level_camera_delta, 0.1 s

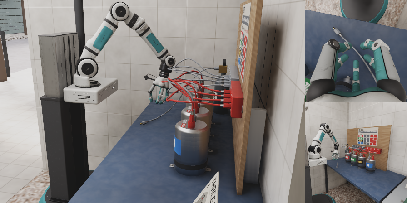R 21 524 1716, -30 93 -20, 77 36 52, 45, tips 0 -31 147, 29 -9 146, 18 25 146, -18 25 146, -29 -10 146. Base. Camera 635, 0 29 96, 100 0 0

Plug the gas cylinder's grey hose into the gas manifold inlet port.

R527513493500490500501t500500500i500500500m500500500r500500500l499500500 B500500500
